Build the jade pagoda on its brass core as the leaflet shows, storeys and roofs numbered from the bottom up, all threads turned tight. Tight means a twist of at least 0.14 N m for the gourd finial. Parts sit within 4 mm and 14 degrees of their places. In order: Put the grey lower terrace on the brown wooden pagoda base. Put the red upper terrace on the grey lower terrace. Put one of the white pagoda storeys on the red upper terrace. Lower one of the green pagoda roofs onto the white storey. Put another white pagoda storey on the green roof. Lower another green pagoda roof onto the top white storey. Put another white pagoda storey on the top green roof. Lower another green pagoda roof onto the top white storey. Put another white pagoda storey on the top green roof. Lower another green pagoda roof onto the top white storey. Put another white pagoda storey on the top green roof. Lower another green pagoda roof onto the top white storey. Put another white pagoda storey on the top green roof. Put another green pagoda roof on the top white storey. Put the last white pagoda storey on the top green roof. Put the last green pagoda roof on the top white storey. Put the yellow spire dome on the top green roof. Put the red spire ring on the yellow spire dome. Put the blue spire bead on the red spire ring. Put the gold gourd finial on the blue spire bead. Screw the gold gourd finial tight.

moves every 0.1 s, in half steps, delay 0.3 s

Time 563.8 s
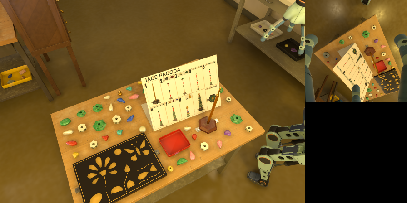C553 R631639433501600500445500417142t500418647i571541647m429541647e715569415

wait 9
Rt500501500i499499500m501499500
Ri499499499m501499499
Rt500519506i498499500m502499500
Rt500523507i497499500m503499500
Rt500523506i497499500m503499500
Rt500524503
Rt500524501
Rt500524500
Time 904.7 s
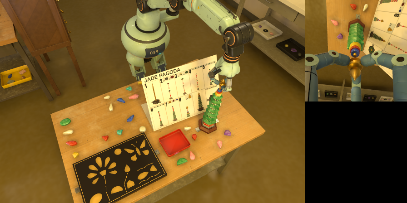C553 R573678407500600500489500599021t500480632i516508632m485509631e531619483

R497510499
R500510500
R502510499
R500510500
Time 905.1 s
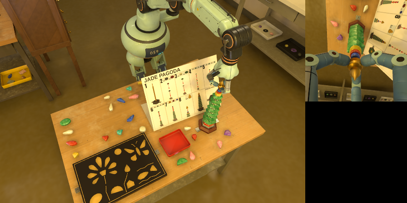C553 R572680406500600500489500599021t500480632i516508632m485509631e530620483

R500510500
hold
R500500500
hold
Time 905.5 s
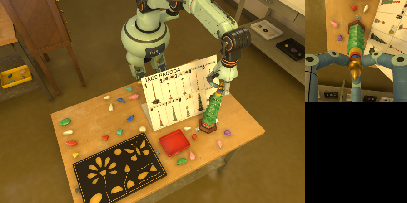C553 R572682406500600500489500599021t500480631i515508631m485509631e530619483

hold
Ri492497496m507495497
hold
hold
R500500500500516500500
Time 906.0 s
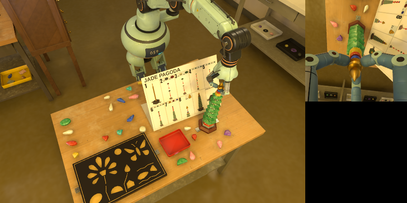C553 R572682406500600500489500599021t500480631i515508631m485509631e530619483

R500500500500536500500t500508496i490495494m510494493
R500502500500556500500m511494493
R500502500500574500500i490494493
R500500500500590500500
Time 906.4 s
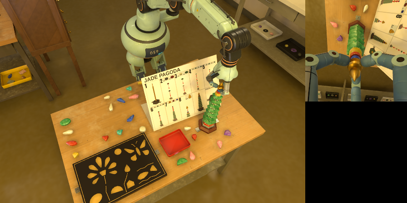C553 R572682406500600500494500600021t500480631i515509631m484509632e530619483

R499500498500600500500
R497500499501608497500
R497500499501608497500
R497500499502610499500
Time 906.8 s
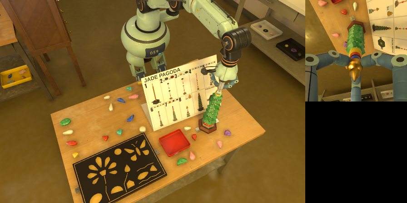C553 R572682406500600500546500589021t500480631i515509631m484509631e531619483

R498500501500608500500
R498502501500610500500
R496500502501610497500
R496500502501608497500
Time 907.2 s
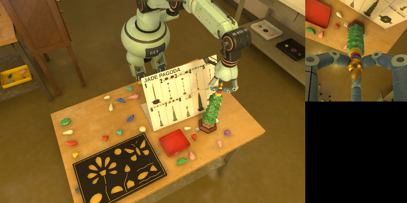C553 R572682406500600500596500528021t500481631i515509631m484510632e531620483

R496500502502608499500m511492492
R496500502502608499500
R496500502499608498500
R496500502499610498500
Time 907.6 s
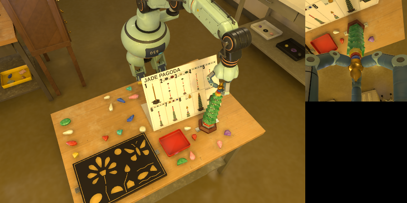C553 R572682406500600500585500448021t500481631i515510631m484510632e531619483

R497500504502610499500
R497500504502608499500
R497500504499608498500
R499500503499608498500
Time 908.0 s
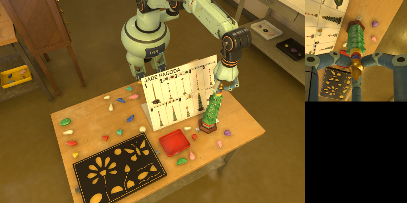C553 R572682406500600499520499402021t500482631i515510631m485510631e531619483

R499500503501608497500
R499500503501608497500t500506497i487494492m510492493
R499500503500608500500
R499500503500608500500
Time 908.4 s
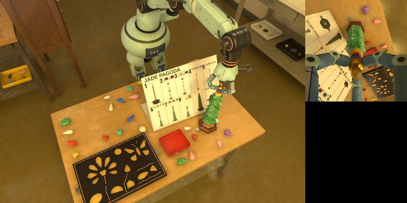C553 R572682406500600500442500419021t500481631i516509631m485510631e531620483

R499500503499608498500
R499500503501608497500
R501500502502606499500
R501500502500592500500
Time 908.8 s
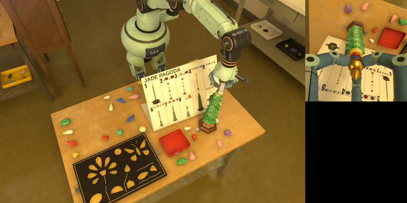C553 R572682406500600500401500487021t500481631i516509631m485509631e530620483

R501500502500572500500
R501500502500540500500
hold
hold
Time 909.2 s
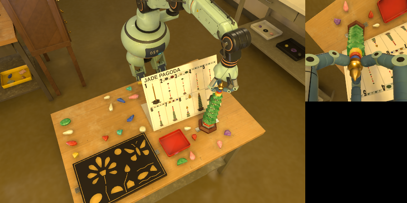C553 R572682406500600500419500559021t500480632i515509631m485509631e530619483

hold
R500502500500496500500t500504498i494497497m505497497
R500502500500492500500t500499500i499500500m501500500
R500500500500482500500t500498500i502501500m498501500
